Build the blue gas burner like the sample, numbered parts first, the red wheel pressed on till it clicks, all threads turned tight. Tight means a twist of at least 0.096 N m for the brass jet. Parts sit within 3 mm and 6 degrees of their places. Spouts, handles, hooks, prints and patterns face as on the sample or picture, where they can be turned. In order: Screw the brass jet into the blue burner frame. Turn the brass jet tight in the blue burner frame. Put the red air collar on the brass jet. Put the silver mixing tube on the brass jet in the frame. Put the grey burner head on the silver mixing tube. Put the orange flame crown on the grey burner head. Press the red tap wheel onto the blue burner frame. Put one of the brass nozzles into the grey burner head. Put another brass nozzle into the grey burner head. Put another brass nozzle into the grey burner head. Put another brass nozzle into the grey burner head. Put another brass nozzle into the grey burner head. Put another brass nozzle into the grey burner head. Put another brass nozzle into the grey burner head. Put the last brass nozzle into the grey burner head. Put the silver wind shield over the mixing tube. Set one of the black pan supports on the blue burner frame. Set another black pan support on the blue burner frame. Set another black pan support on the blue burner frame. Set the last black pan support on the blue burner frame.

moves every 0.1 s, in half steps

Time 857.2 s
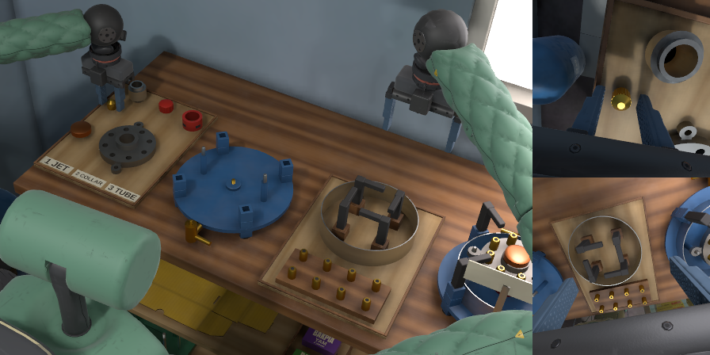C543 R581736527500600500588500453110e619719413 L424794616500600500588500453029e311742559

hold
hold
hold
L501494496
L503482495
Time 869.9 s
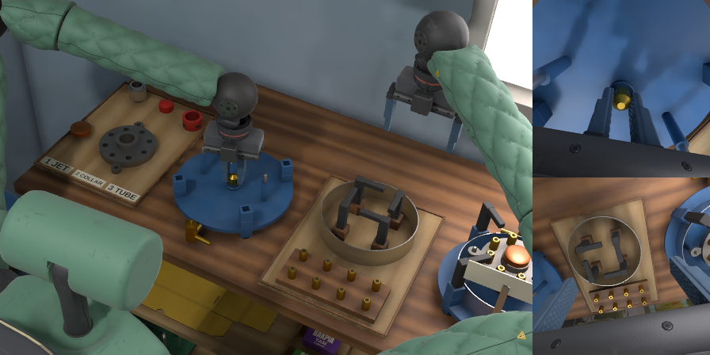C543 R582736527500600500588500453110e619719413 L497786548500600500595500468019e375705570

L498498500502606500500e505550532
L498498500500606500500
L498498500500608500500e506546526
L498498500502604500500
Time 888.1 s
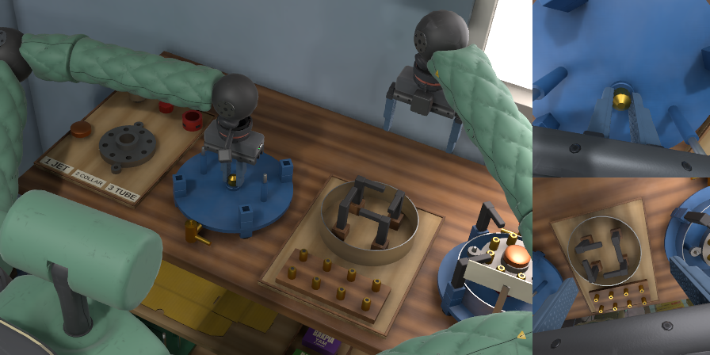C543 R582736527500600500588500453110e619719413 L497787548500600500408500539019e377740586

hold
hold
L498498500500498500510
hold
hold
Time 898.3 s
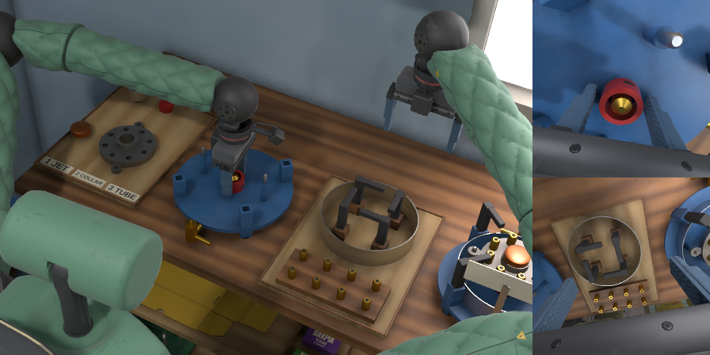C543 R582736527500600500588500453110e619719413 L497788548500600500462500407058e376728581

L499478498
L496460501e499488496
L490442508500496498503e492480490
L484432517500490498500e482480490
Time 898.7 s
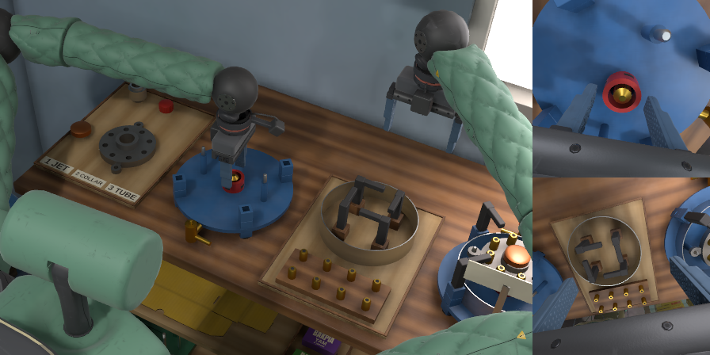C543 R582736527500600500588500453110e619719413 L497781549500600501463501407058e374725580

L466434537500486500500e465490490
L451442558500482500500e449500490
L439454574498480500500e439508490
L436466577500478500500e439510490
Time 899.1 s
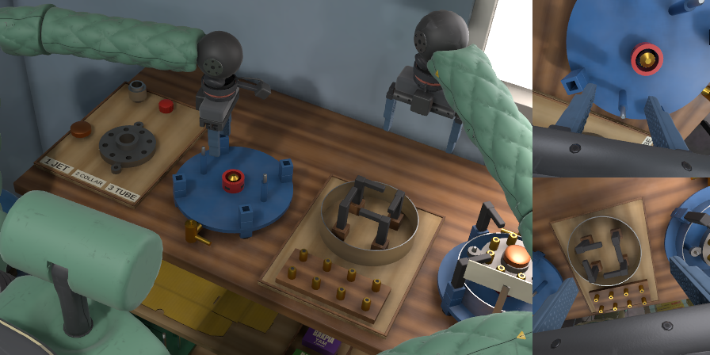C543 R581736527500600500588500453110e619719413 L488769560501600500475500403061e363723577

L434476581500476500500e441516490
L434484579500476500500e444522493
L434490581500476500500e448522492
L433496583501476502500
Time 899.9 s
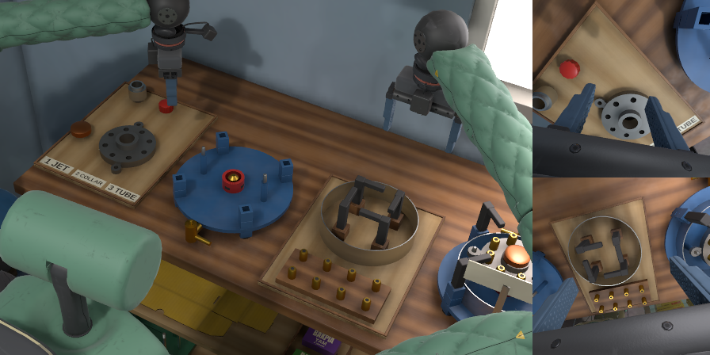C543 R581736527500600500588500453110e619719413 L460767596501600499511499401061e337731572

L436512579502476500500e470526495
L436518579500478500500e474526496
L436522577500480500500e476524496
L437526575502480500500
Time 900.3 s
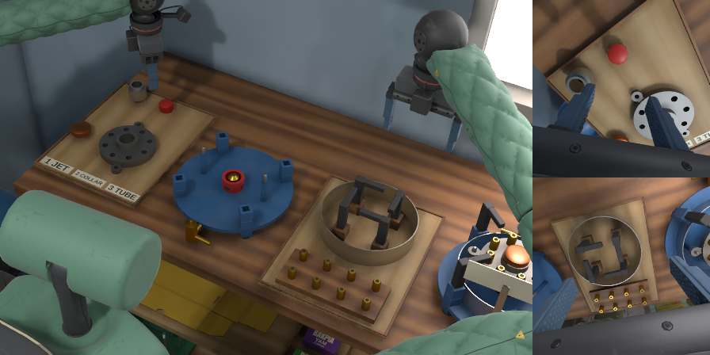C543 R581736527500600500588500453110e619719413 L447771613501600499528499404061e329736570

L448530564502482500500
L459532552500486502500
L474528531500492502500
L489520514502496500500
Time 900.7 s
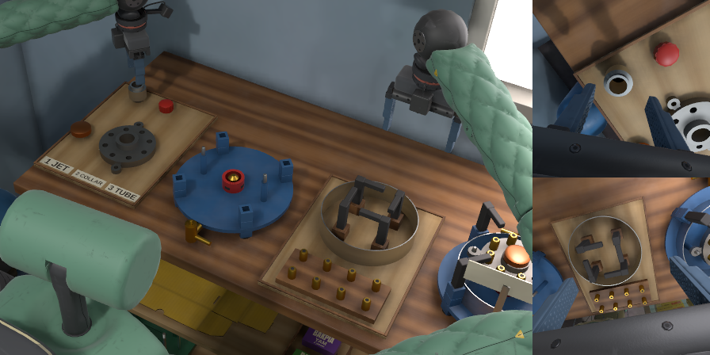C543 R581736527500600500588500453110e619719413 L438778625500600499537499407061e326741569

L498510501
hold
L500496498
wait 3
L501496496
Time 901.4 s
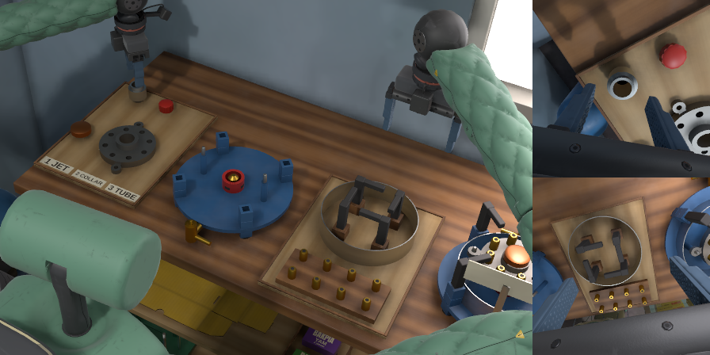C543 R581736527500600500588500453110e619719413 L437780625500600500538500407061e325742569

L503496497
hold
hold
hold
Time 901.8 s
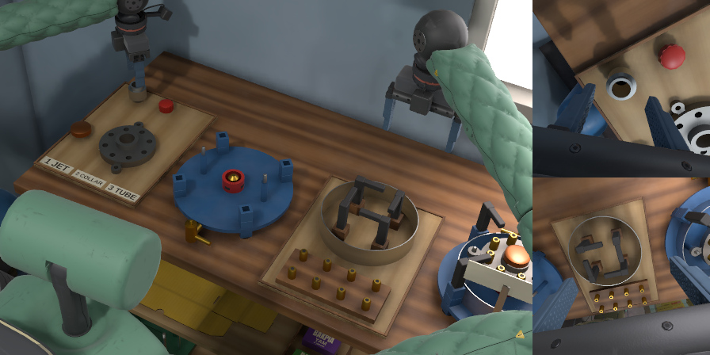C543 R581736527500600500588500453110e619719413 L438780625500600500538500407061e325742569

L499510498
L501528496e507506506
L500544498e503510505
L500548498
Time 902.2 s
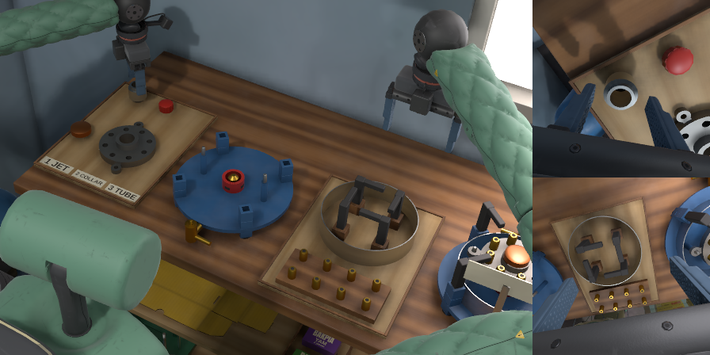C543 R581736527500600500588500453110e619719413 L438787625500600500538500408061e325743569

L499540498
L499526498
L500512498
hold
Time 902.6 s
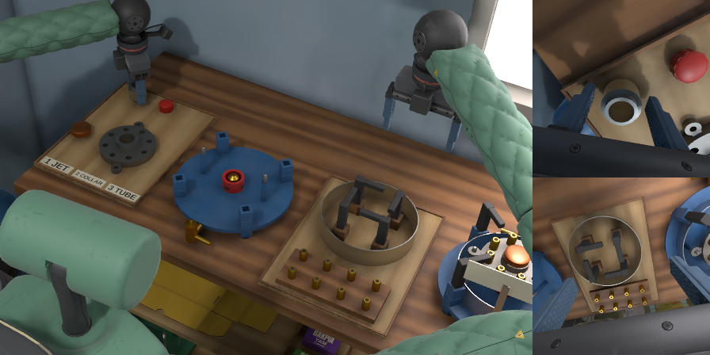C543 R581736527500600500588500453110e619719413 L438792625500600500538500407061e324746570

hold
L500496498500500500460
L500496498500500500460
L500496498500500500460
L499496498500500500460
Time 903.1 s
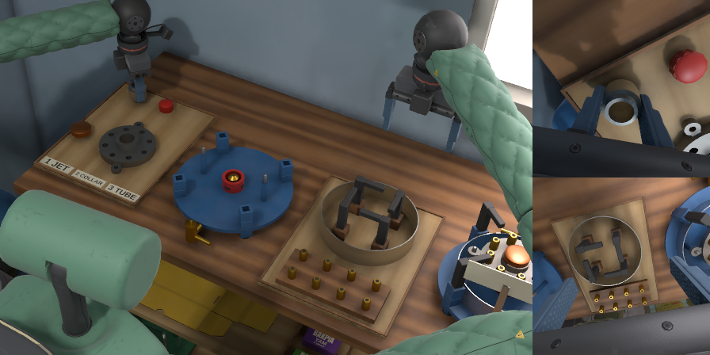C543 R581736527500600500588500453110e619719413 L438792625500600500538500407038e324746570

L501494496500500500490
L504480493500500500490
L510462486500500500490
L525446465
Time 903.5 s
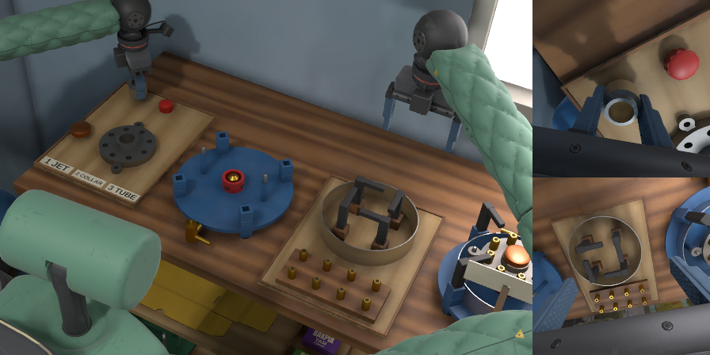C543 R581736527500600500588500453110e619719413 L439789624500600500538500407038e325745570

L542438442e531466507
L556440429e537462509
L562446420e540466512
L565454415e546468513
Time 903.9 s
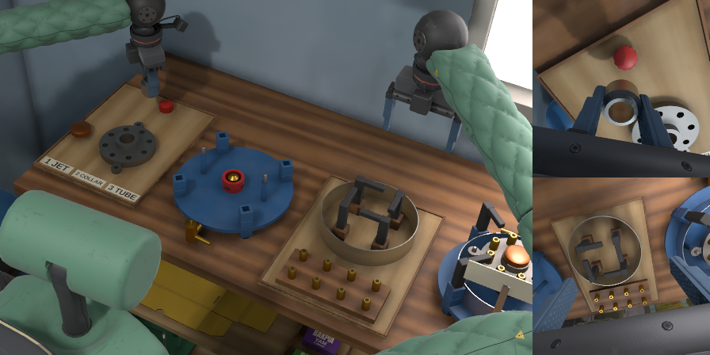C543 R581736527500600500588500453110e619719413 L449777610500600500538500407038e330738571

L563458414e549464512
L566462413
L565464415
L566472413e558470514
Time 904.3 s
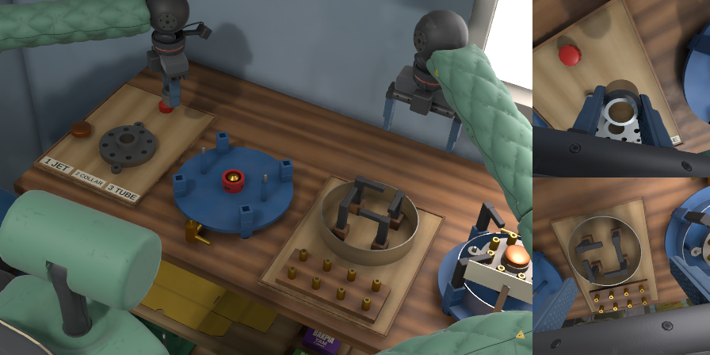C543 R581736527500600500588500453110e619719413 L463769592500600500538500407038e339730572

L566474411e563464511
L566478411e568464510
L569482409e571468511
L569490409e576470510
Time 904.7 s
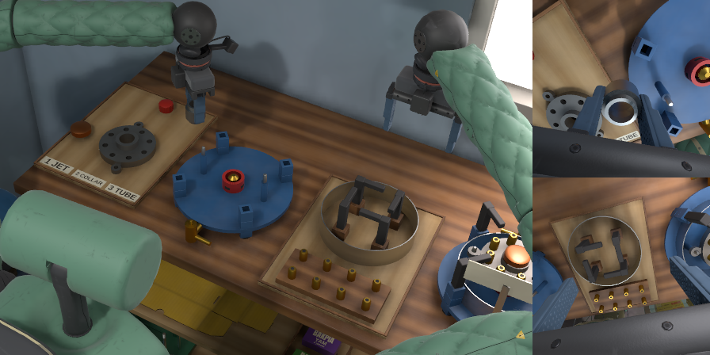C543 R581736527500600500588500453110e619719413 L478765573500600500538500407038e352721573

L566496413e576474510
L566506411e580478511
L563520418e578484510
L549540433
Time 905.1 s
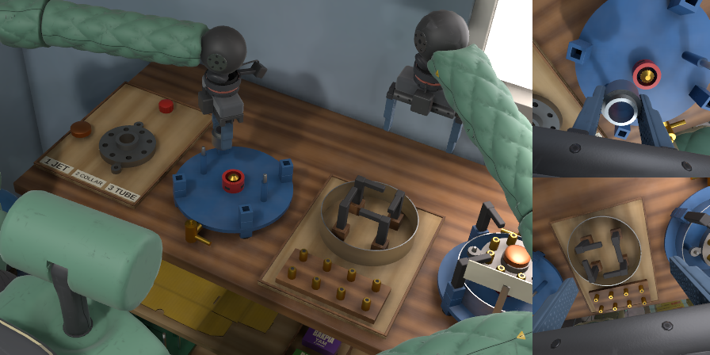C543 R582736527500600500588500453110e619719413 L492767554500600500538500407038e368715574

L534552453
L516546475
L505532489
L497514497
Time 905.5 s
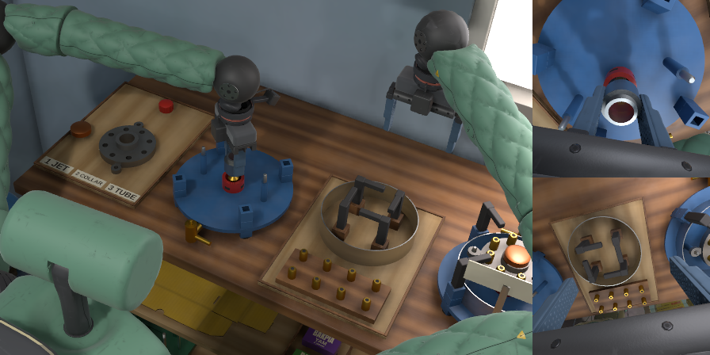C543 R582736527500600500588500453110e619719413 L497777548500600500538500407038e374717576

hold
L498496500
hold
hold
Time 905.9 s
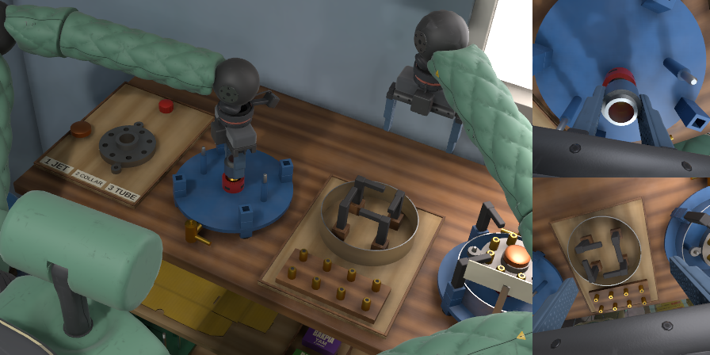C543 R582736527500600500588500453110e619719413 L497778548500600500538500407038e375718577

hold
L496496501
L494498501
hold
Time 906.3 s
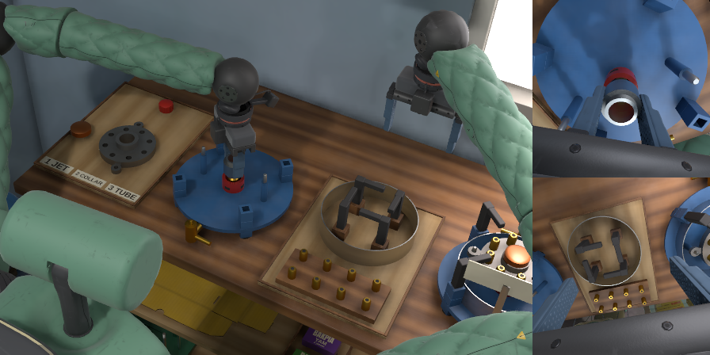C543 R582736527500600500588500453110e619719413 L497778548500600500538500407038e374718577

hold
L498496500
hold
L498498500
L498504500
L498508500
L496508499e505504503
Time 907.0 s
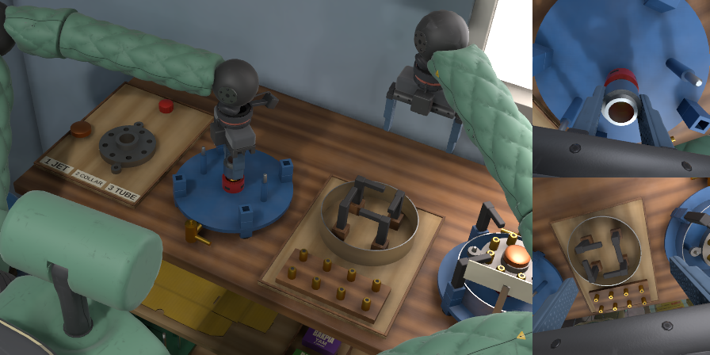C543 R582736527500600500588500453110e619719413 L497779548500600500538500407038e374718577

L496508499
L499506498
L498508500
L498508500
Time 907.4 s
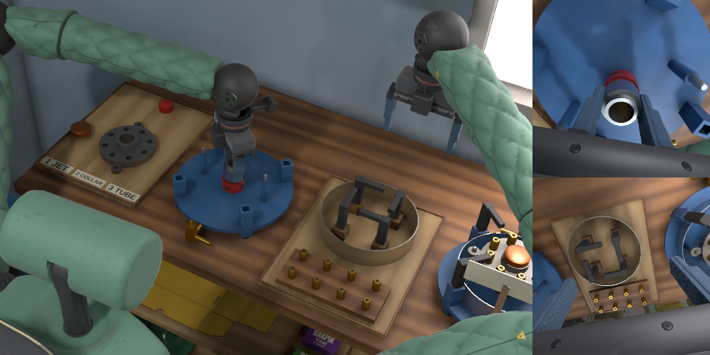C543 R582736527500600500588500453110e619719413 L497781548500600500538500407038e374719577

L496506499
hold
hold
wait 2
L498498500500498500516
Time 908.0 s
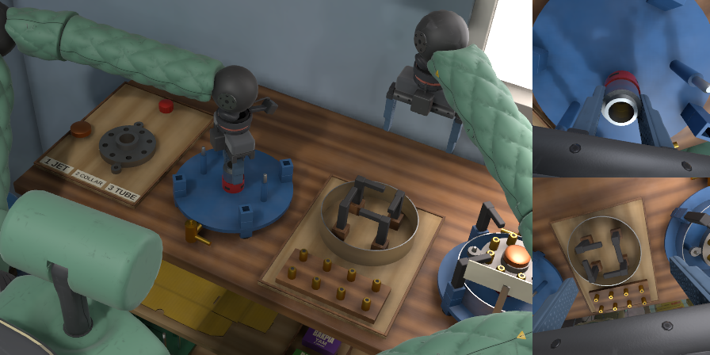C543 R582736527500600500588500453110e619719413 L497782548500600500538500407038e374719577

hold
hold
hold
L499492498
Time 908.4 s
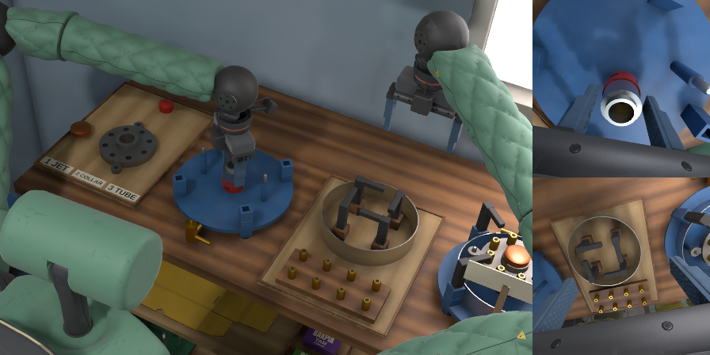C543 R582736527500600500588500453110e619719413 L497782548500600500539500408054e374719577

L499468498
L496442501500500500514
L482434508e482482488
L463440516
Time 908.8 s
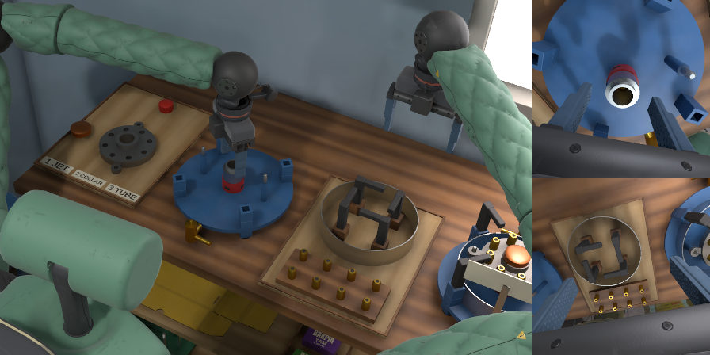C543 R582736527500600500588500453110e619719413 L496773549500600500539500408068e372716575

L437458530
L418474542
L406488550e412530491
L404496549e408534488
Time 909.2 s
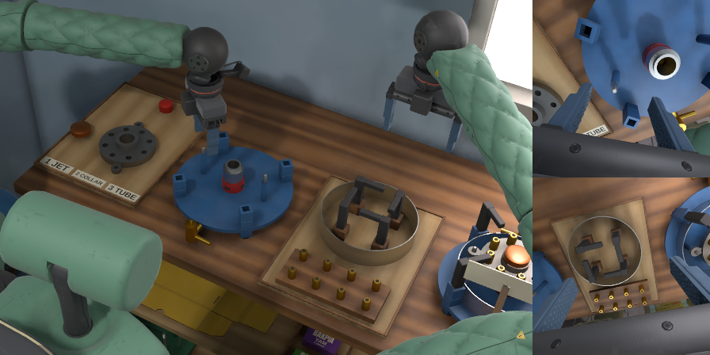C543 R581736527500600500588500453110e619719413 L480767557500600500539500408068e355719573

L405504547e411540487
L406512548e415546486
L408516548e417548484
L406520550e418552481
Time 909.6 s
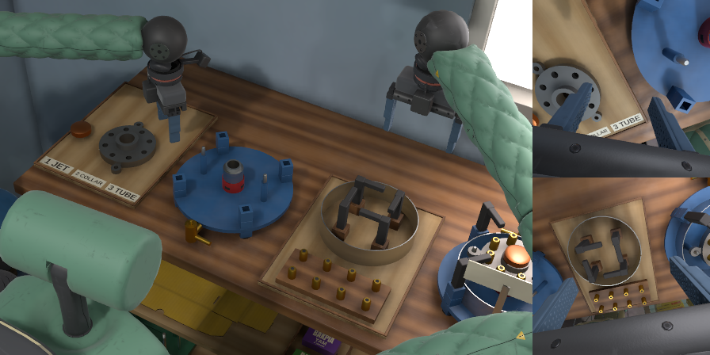C543 R582736527500600500588500453110e619719413 L460769568500600500539500408068e334728569

L409526546e425554480
L414532543e429554479
L428536536e443544480
L444538528
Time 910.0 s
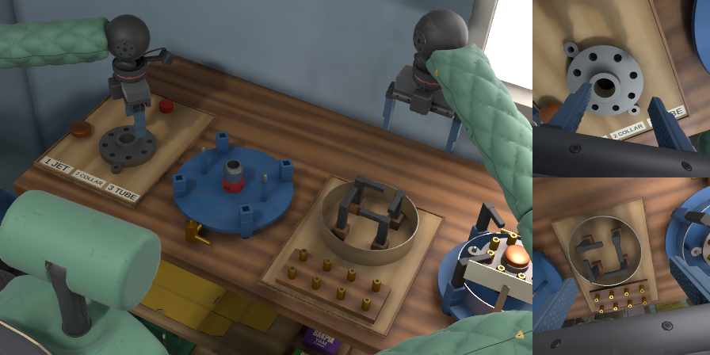C543 R581736527500600500588500453110e619719413 L442777578500600499539499408068e318739564

L465532516
L484526508
L496512501
hold
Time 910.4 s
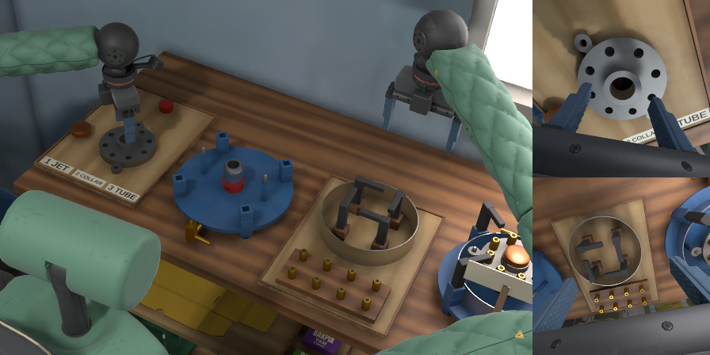C543 R581736527500600500588500453110e619719413 L437783581500600500539500408068e314743562

hold
hold
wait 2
L503498497
hold
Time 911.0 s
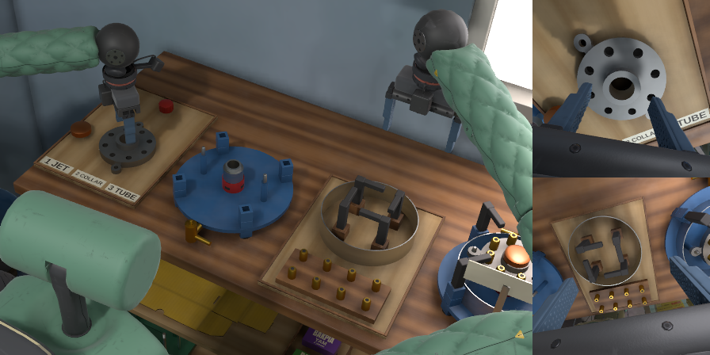C543 R581736527500600500588500453110e619719413 L438783580500600500539500408068e314743562

hold
hold
L500506498
L500516498
L500528498
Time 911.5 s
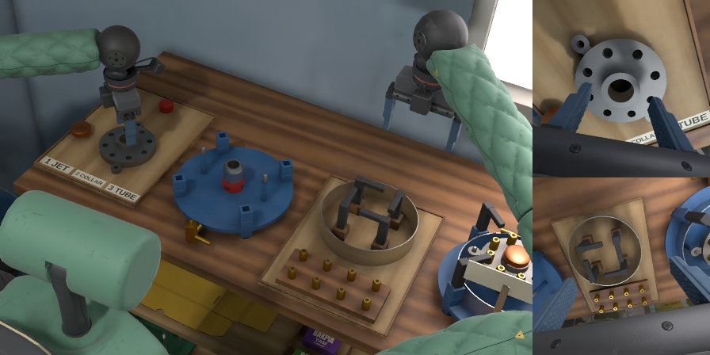C543 R581736527500600500588500453110e619719413 L438784580500600500539500408068e314744562

L500532498
L499526498
L499518498
hold
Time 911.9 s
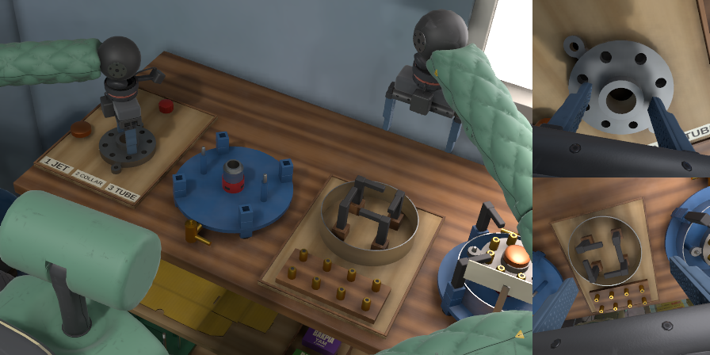C543 R581736527500600500588500453110e619719413 L438791580500600500539500408068e313746563

hold
L500496498500502500460
L500496498500502500460
L500498498500500500460
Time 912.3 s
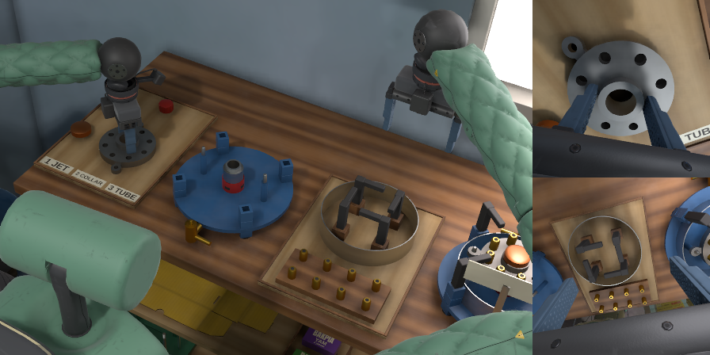C543 R581736527500600500588500453110e619719413 L438791580500600499538500407049e313746563

L500498498502500500460
L500494498502498500490e505494503
L500482498500496498490e506486499
L503462495500490498490e510480500
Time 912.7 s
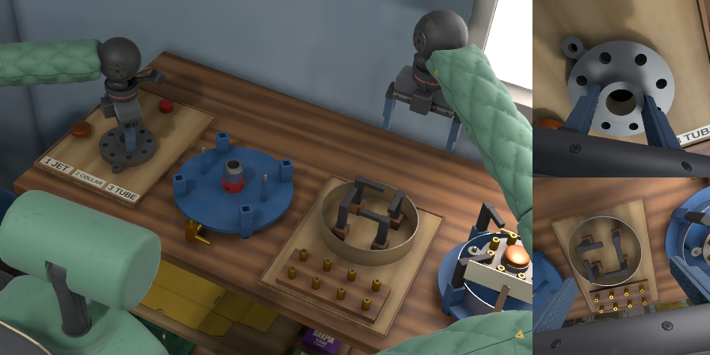C543 R581736527500600500588500453110e619719413 L438790580500600500539500408049e313745562

L515440489500480500500
L531422483502472500500
L543424475500466500500
L553432469500464500500
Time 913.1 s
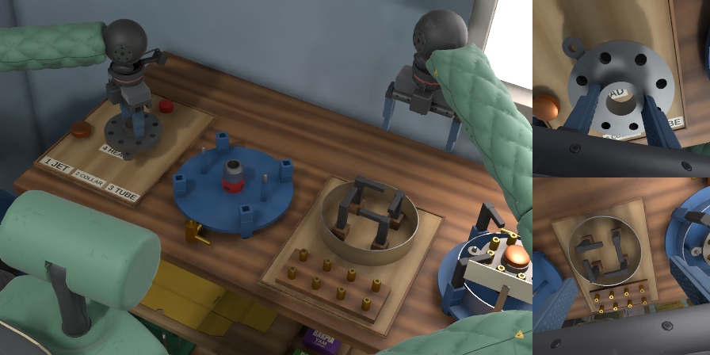C543 R581736527500600500588500453110e619719413 L443776577500600500556500417049e319737564

L557448468500464500500e561448519
L559456467500464500500e562448517
L559462467500464500500e562452515
L559468467500464500500e563456513
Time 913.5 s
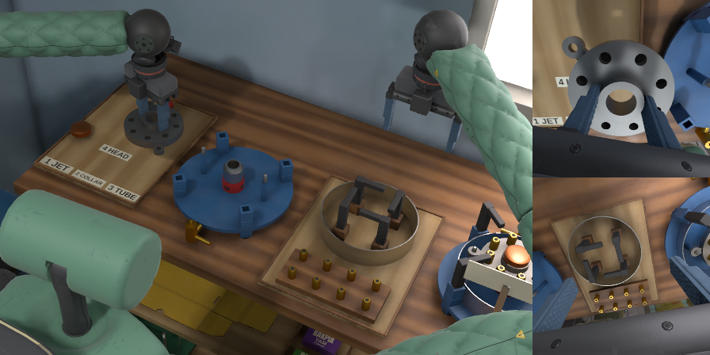C543 R581736527500600500588500453110e619719413 L456767570500600500576500435049e331726566

L560470465500462500500e565456511
L562474465500462500500e566454509
L562478465500464498500
L562480463500464498500
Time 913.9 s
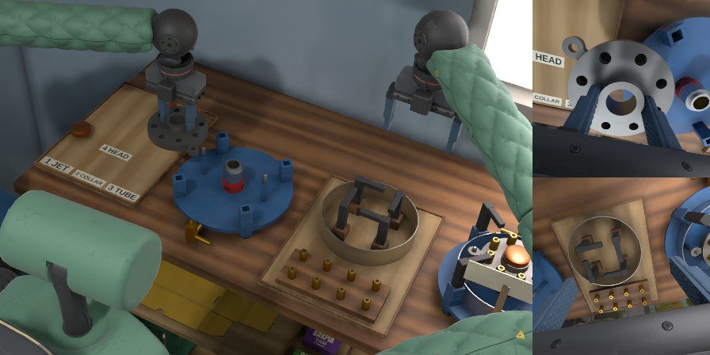C543 R581736527500600500588500453110e619719413 L469763563500600500591500459049e343716567

L565482462500464500500
L569484461500464500500e578456502
L571490459500464500500e581456499
L572494457500464498500e582460499
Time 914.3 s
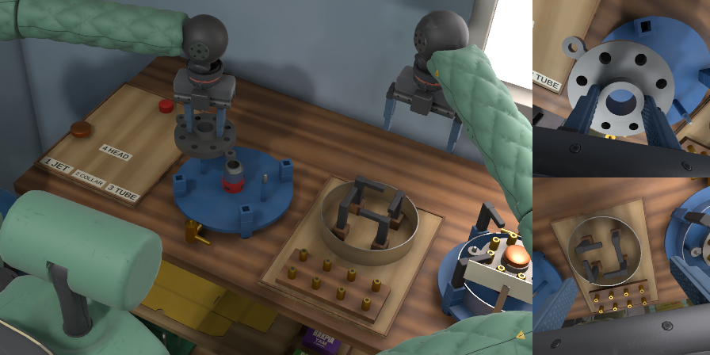C543 R582736527500600500588500453110e619719413 L484760555500600500599500485049e359706567

L566502462500468498500e578470500
L557510468500472500500e572478501
L536516480500482500500e550492504
L515516489500492498500e527502506
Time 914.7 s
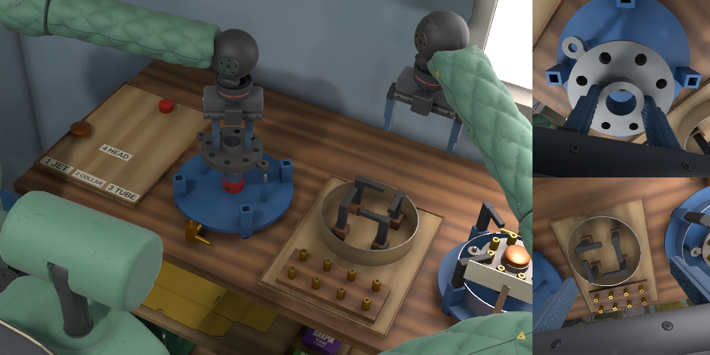C543 R582736527500600500588500453110e619719413 L497763548499600500600501505049e372701566

L501510496500496498500
hold
hold
hold
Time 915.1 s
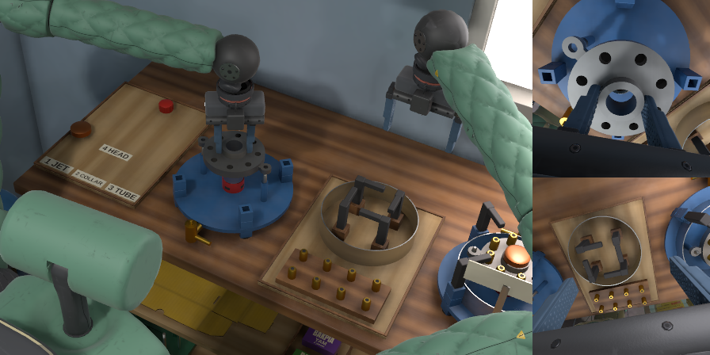C543 R581736527500600500588500453110e619719413 L497765548500600500600500507049e372701566

hold
hold
L496496501
hold
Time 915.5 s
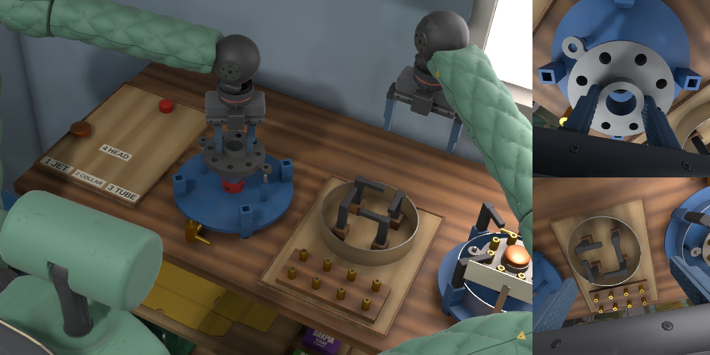C543 R582736527500600500588500453110e619719413 L497765548500600500600500507049e372701566

hold
hold
L496498499
L496502499
L496506499
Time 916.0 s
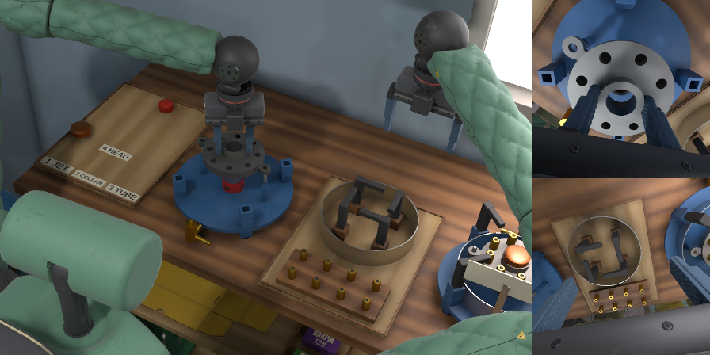C543 R582736527500600500588500453110e619719413 L497766548500600500600500507049e372701566

L498506500
L498506500
L499508498
L499508498
